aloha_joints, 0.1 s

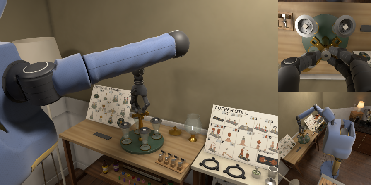R joints 103 48 -114 103 -74 5 70, 758 -332 246, 0 0 -100, 26 97 0, 16, tips 0 -19 176, 15 20 179, -15 18 178. Torso joints 904. Base. Camera -539 -864 891, 87 36 -35, 36 -93 -6
[1.798, 0.830, -1.997, 1.800, -1.285, 0.082, 1.216, 0.10, 0.000, -0.019, 0.176, 0.015, 0.020, 0.179, -0.015, 0.018, 0.178, 0.904, 0.000, 0.000, 0.000]

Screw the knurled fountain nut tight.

[1.767, 0.836, -1.948, 1.795, -1.321, 0.076, 1.627, 0.01, 0.000, -0.007, 0.172, 0.015, 0.008, 0.175, -0.015, 0.010, 0.175, 0.904, 0.000, 0.000, 0.000]
